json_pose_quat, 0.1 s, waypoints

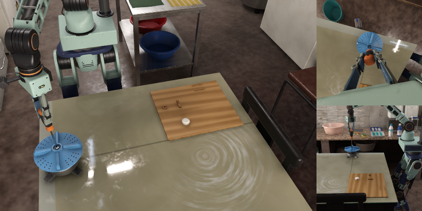R 634 -165 292, 3 -5 -100, -87 -49 0, 31. Base. Camera 1370 12 1009, -68 20 -71, 26 96 2
{"arm": {"position": [0.634, -0.165, 0.292], "rotation": [0.015, 0.864, -0.502, 0.025], "gripper": 0.031}, "base": [0.000, 0.000, 0.000]}

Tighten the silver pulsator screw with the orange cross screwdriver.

{"arm": {"position": [0.636, -0.164, 0.292], "rotation": [-0.002, 0.999, -0.045, 0.030], "gripper": 0.000}}
